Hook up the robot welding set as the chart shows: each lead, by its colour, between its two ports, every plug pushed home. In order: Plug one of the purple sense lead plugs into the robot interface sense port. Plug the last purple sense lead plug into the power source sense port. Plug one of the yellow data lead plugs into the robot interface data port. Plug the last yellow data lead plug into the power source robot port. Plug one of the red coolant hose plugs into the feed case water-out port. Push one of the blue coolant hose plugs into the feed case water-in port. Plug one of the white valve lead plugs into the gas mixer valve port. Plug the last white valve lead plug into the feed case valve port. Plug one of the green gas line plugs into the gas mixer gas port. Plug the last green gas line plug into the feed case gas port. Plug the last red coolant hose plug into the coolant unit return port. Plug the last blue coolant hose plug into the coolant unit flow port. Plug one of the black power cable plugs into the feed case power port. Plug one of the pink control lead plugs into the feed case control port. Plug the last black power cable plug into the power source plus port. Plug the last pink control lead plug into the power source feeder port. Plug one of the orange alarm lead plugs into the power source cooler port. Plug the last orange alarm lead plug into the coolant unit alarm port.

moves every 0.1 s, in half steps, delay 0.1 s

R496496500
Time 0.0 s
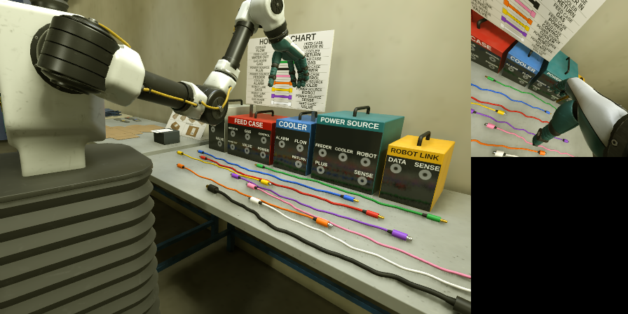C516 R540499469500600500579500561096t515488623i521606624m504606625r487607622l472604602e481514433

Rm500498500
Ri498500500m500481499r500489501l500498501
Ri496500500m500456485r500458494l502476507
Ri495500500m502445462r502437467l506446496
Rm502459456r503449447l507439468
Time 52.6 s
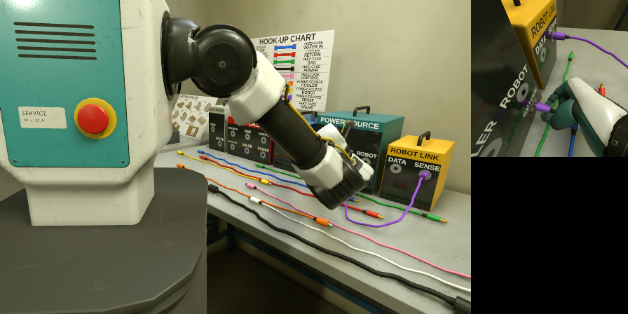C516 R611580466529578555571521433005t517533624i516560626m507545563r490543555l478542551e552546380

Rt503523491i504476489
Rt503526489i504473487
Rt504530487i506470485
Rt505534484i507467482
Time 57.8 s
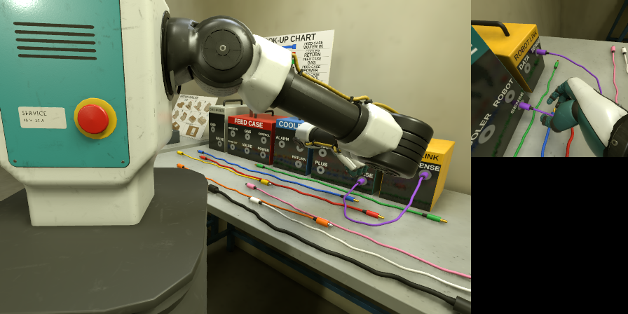C516 R599565455529577556572521434013t514527625i515567625m507544574r490540566l479539560e570523365

R481470508487482494500
R475464511483476494500
R464462516481470494500
R457466519481466494500
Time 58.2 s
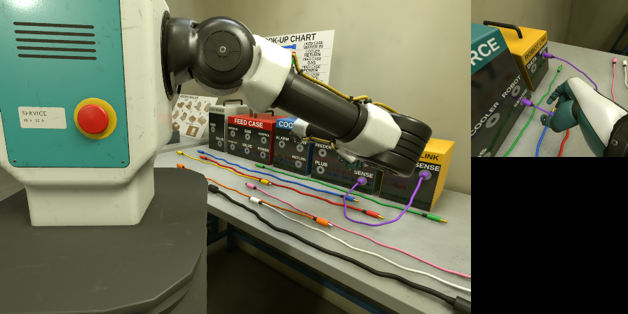C516 R596560456525582552580513442013t514527625i515567625m507544574r490540566l479539560e570523366

R451472522481464494500
R449478526480464496500
R447484526478466495500
R444486528478466495500
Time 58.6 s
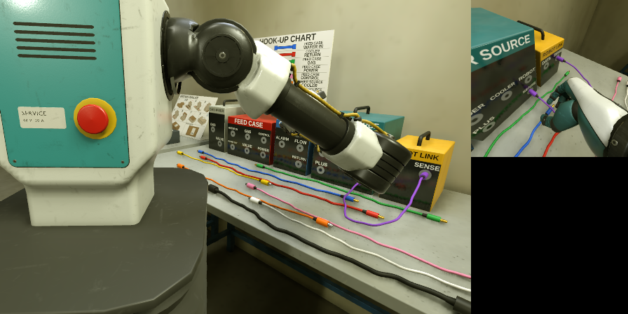C516 R586555460516588545592503461013t514527625i515567625m507544574r490540566l479539560e565532370

R442490527479466493500
R442490527479464493500
R442494527477466493500
R442494527477468493500
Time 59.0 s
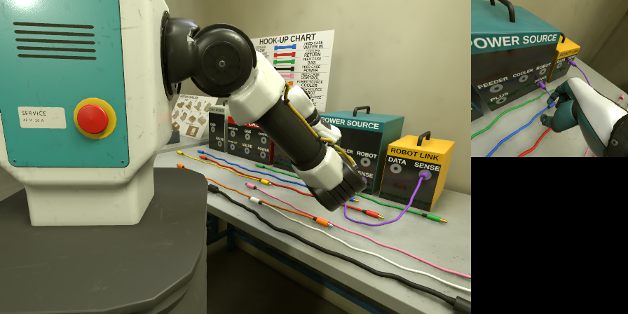C516 R576554465510593535599496483013t514527625i515567625m507544574r490540566l479539560e552546379

R440498527477468491500
R442500527475468491500
R442502527475468491500
R444502528475470491500
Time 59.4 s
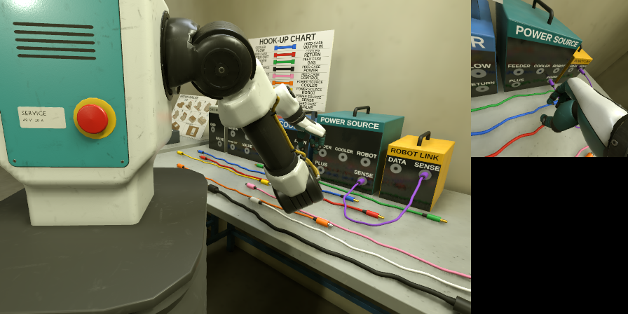C516 R565554470509597521599490506013t514527625i515567625m507544574r490540566l479539560e536555390

R443506525473470491500
R443508525473470491500
R445510524473470491500
R445510524475470493500
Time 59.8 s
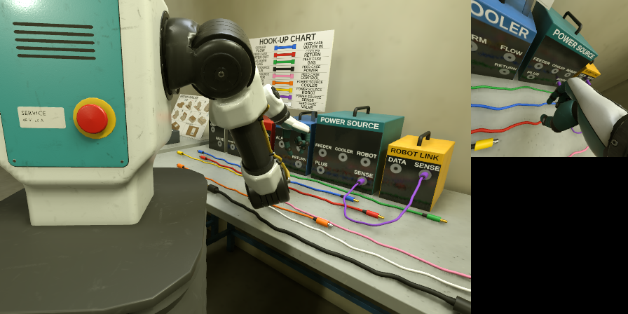C516 R554556475512599506595487528013t514527625i515567625m507544574r490540566l479539560e521558399

R447514524473470493500
R447516522473470493500
R451520522475470491500
R453524521475470491500
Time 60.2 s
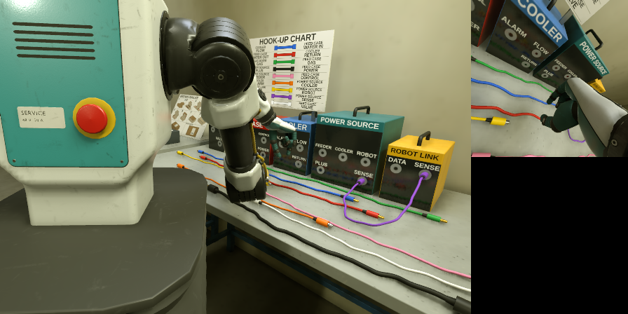C516 R544559479518598490587489548013t514527625i515567625m507544574r490540566l479539560e508558405

R455530519475470493500
R460536515475470493500
R466542512477472493500
R473544509479474493500
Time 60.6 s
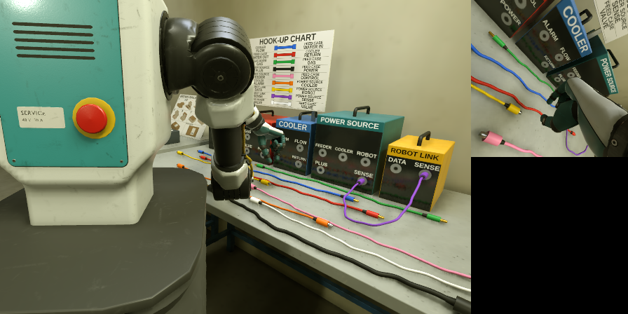C516 R537566483526594478575495566013t514527625i515567625m507544574r490540566l479539560e499558407

R479538506484480496500
R488528503490488497500
R494512501496494500500
hold
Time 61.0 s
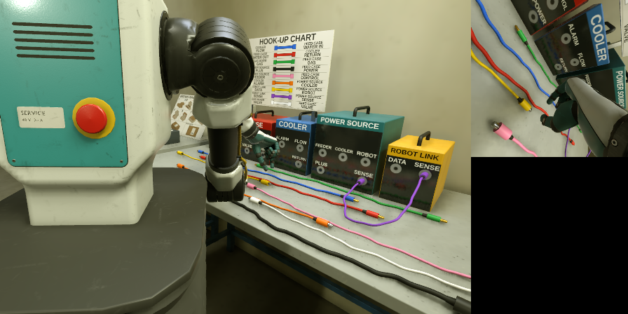C516 R534573484532591472566500575013t514527625i515567625m507544574r490540566l479539560e495559406

R498496498500500500500
hold
hold
R496502502496500496500
R491510505491502489500
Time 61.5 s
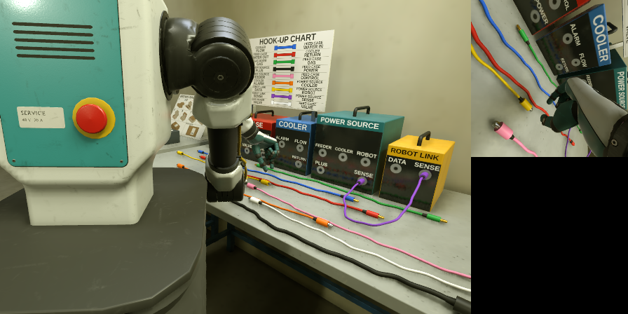C516 R534573484532591472566500575013t514527625i515567625m507544574r490540566l479539560e495559406

R487520511484504482500
R482528514479504475500
R480532516475504471500
R480534516473504471500
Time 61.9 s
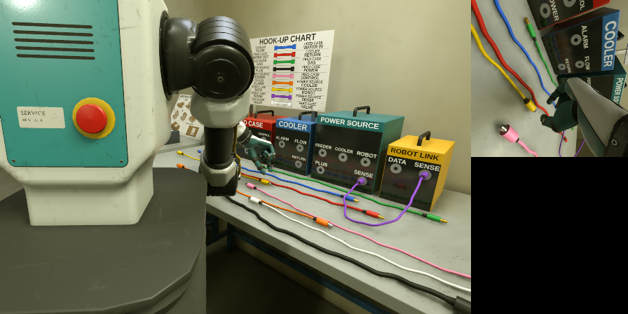C516 R532578486542582461568500573013t514527625i515567625m507544574r490540566l479539560e491557409

R482532514477502475500
R487534511482502480500
R494534503
R498532500
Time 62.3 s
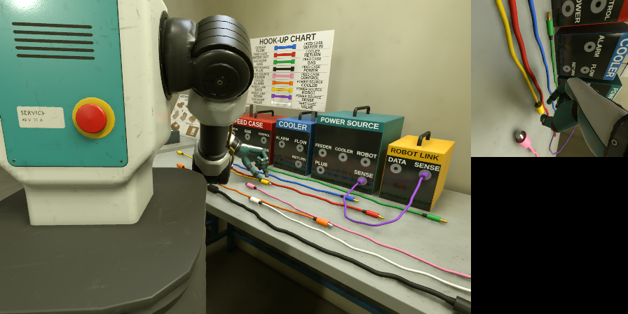C516 R529585488553567449569500572013t514527625i515567625m507544574r490540566l479539560e486551415

R498524498500500500500
R498516498
hold
R498500498
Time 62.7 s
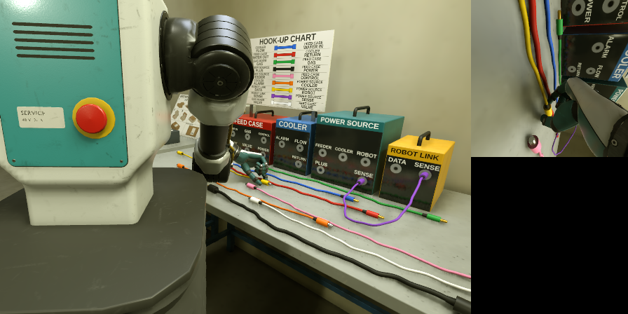C516 R529589488554567448569500572013t514527625i515566625m507544574r490540566l479539560e486550416

Rt501501500
Rt501506500i500495500
R498500498500500500500
Rt501506500
Rt501506500i501493500
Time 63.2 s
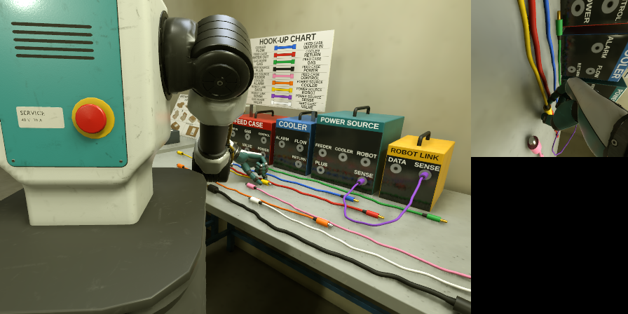C516 R529589488554567449569499572008t514531625i515565626m507544574r490540566l479539560e486550416

Rt501505500
Rt501501500
Rt502514495i503484494m500500499r500500499l500500499
Rt503527488i505472487m500500497r500500497l500500497
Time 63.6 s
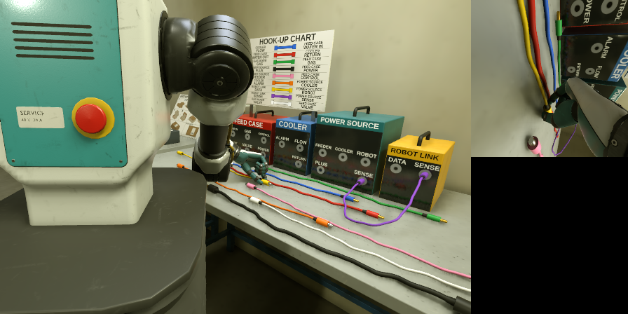C516 R529589488554567449569499572005t514533625i515563627m507544574r490540566l479539560e486550416

Rt505536482i507464481
Rm500500497r500500497l501500497
Rm500500497r500500497l501501498
Rm500500497l501500498
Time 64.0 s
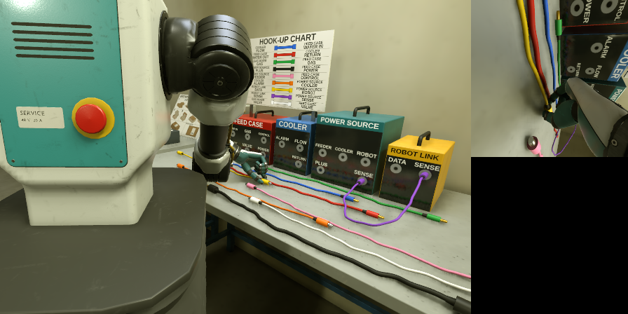C516 R529589488554567449569499572002t514536624i516562626m507544571r490540562l479539556e486550416

Rm500500497r500500497l500500498
hold
Rm500500497r500500497l500500498
hold
R496494496496500498500t506533483m500500497r499501498l500501498
R496486496493498493500
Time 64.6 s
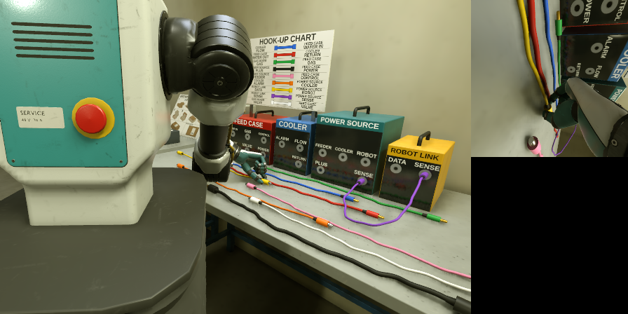C516 R529589488554567449569499572002t514536624i516562626m507544566r491540558l479540553e486550416

R498470498485492488500m500501498
R498456498484486484500t505527488i505470486m500501498r500501499l500501499
R498450498482478484500t504519493i503478491m500501498r500501498l500501498
R499454494484472484500t503515495i502482494
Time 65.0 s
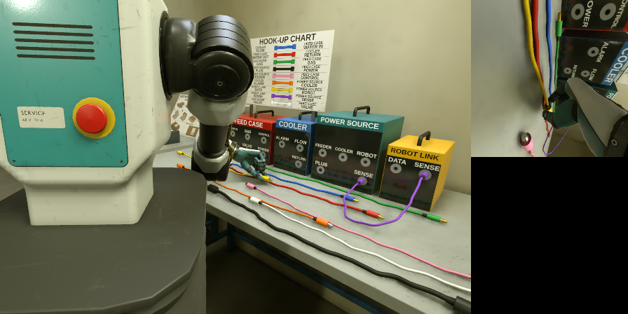C516 R530585488561559447566500575002t514536624i516562626m507545563r490541557l478541552e485550416

R501454494484468486500r500502499
R503452492485466488500
R507452493487464488500
R511452493489464491500
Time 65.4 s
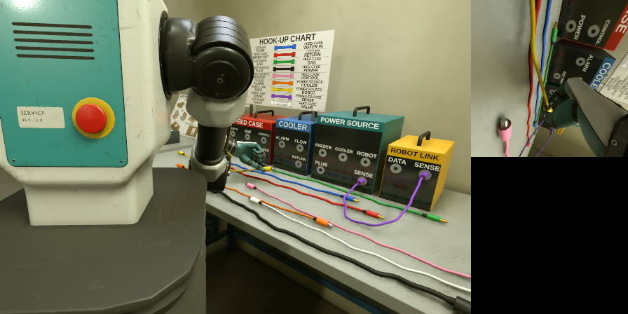C516 R530576488576547455550504587004t515535624i515562626m507545562r490543555l478542550e484555410

R513452491489464491500
R517450492491464493500
R521454490491462493500
R525454493493462495500
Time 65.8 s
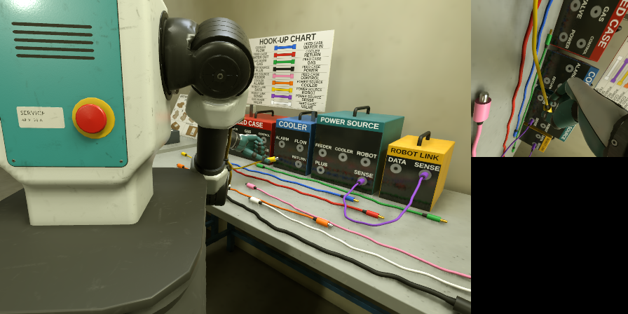C516 R533567487587540471528508596004t515535624i515561626m507545562r490543555l478542550e485561402

R527458493493464495500
R527462493492466497500
R521470492494474497500
R515478496496482500500
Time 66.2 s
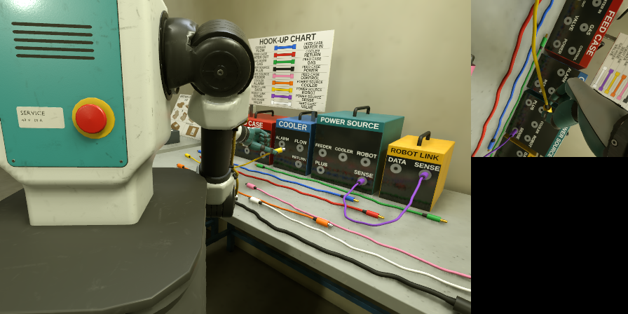C516 R539559487593536492504513599004t515535624i515562626m507545562r490543555l478542550e490565395

R506488497
R502492498500496500500
hold
hold
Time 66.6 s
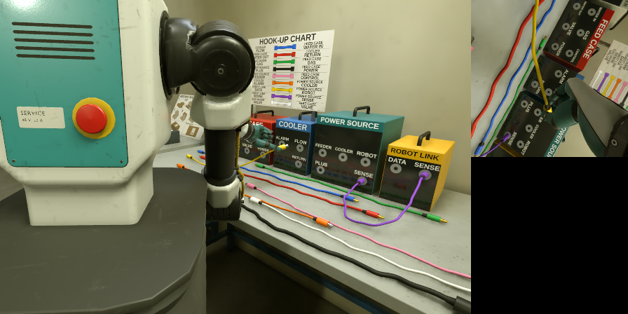C516 R541557487593536499496515599004t515535624i515562626m507545562r490543555l478542550e493566394

Rt501517494m500500501l500500501
hold
hold
R498496496
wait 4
B501501492
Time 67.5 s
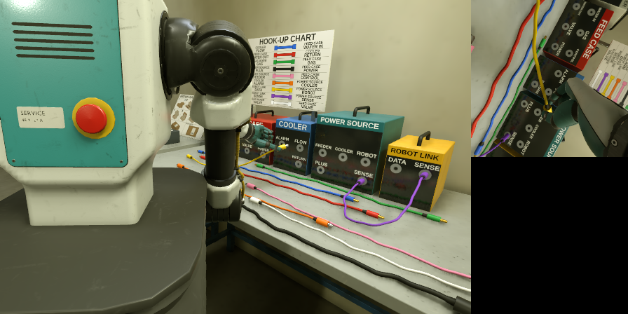C516 R541557487593536499495514599004t515535624i515562626m507545563r490543555l478542551e493566393

B502504477
B504507459
B506509445
B507510435
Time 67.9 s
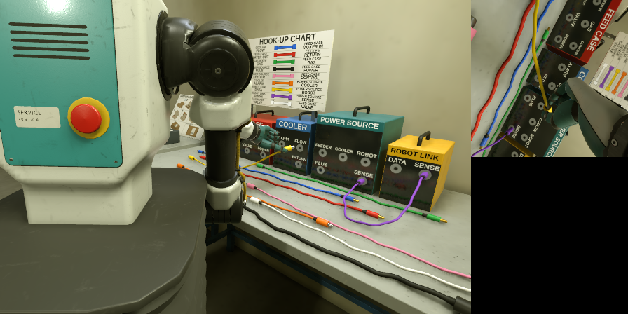C516 R548557482593536494501514599004t515535624i515562626m507545563r490543555l478542551e494566392

B507511428
Rt500516494i503482493 B507511427
B508511429
B507509437
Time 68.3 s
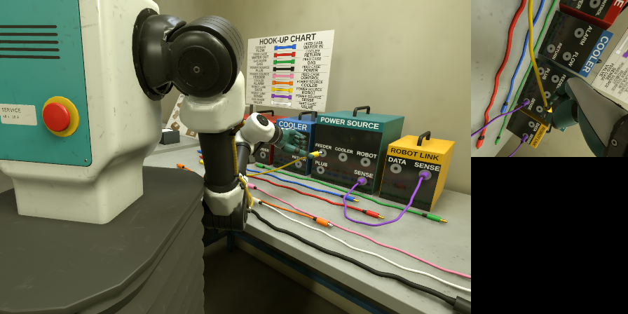C516 R567557463590536475521514597004t515535624i515562626m507545563r490543555l478542551e497566385

B505508448
B503506462
B502503480
hold
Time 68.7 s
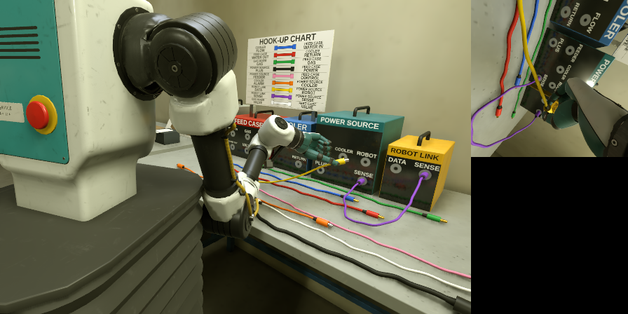C516 R580557445585536462535514592004t514534624i515561625m507545563r490543555l478542551e498566379

hold
hold
hold
hold
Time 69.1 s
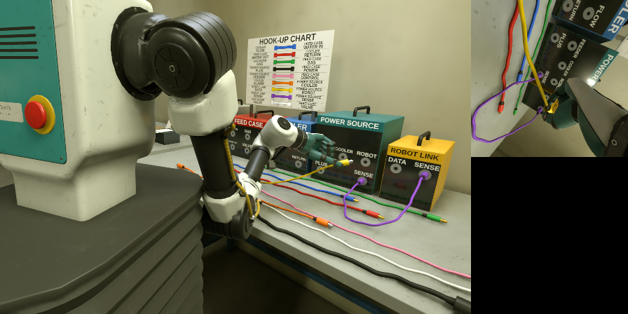C516 R581557444585536461536514592004t514534624i515561625m507545563r490543555l478542551e499566378

R502492496500494500500t502518494i503483494
R511488491498488502500
R524484485496478504500
R534480482493470505500
